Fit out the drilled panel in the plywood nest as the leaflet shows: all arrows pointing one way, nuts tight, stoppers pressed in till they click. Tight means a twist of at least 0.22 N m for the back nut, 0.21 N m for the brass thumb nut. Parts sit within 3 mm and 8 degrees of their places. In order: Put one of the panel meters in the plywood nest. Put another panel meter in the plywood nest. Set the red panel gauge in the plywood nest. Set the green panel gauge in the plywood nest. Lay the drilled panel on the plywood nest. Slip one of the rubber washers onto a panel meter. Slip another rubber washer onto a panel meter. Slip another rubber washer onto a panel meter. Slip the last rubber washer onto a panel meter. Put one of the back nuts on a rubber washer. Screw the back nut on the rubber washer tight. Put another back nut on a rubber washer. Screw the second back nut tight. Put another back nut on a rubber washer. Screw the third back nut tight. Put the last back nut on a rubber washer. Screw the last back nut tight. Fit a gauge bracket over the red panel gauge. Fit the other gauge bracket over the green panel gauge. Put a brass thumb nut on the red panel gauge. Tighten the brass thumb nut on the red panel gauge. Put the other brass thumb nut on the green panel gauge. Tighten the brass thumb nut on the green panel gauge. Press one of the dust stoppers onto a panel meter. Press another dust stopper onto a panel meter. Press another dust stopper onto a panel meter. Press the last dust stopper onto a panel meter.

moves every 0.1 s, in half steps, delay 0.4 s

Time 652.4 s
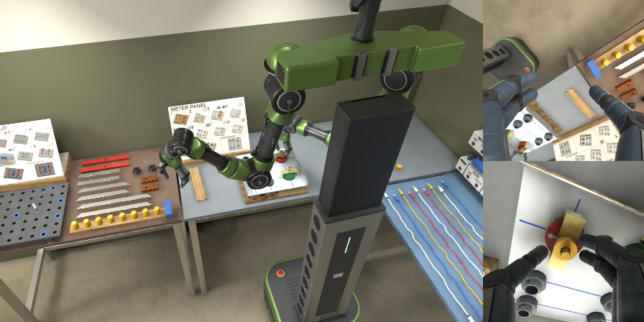C542 R550826624500600500562500422038t500472645i512527646m488527647e626758555 L429761508500600500412500547064t500541645i512460646m488460646e512757512

hold
R501500498t500505500i500496500m500495500
R501500498500502500500
Rt500505500i500496500m500495500
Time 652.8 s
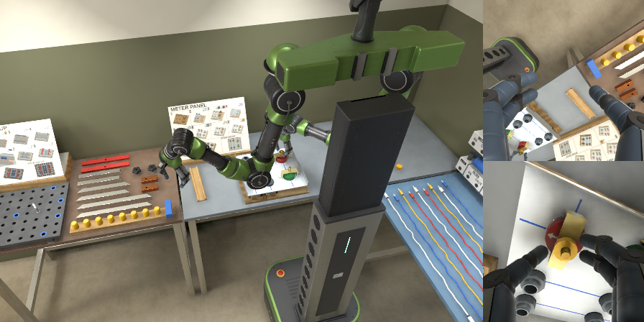C542 R550827624500600500563500423038t500472645i512527646m488527647e627758555 L429761508500600500412500547064t500541645i512460646m488460646e512757512

R501500498500510500500t500505500i500496500m500495500
R503500499500542500500t500504500i500496500m500496500
R503500499500578500500i500496500m500497500
R503498499500610500500t500505498i500497499m500496498
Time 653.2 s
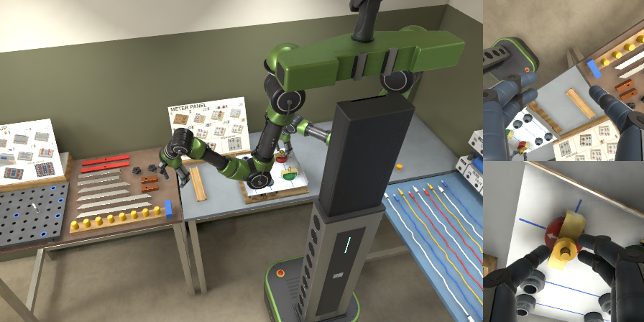C542 R550827624500600500563500423031t500475645i512525646m488524647e627758555 L429761508500600500412500547064t500541645i512460646m488460646e512757512

R503498499501630498500t500513495i500493498m500491497
R504498500501640498500t500515494i500491497m500490496
R504498500503644499500t500515494i500491497m500490497
R505496499503624499500t500516494i500490497m500489497
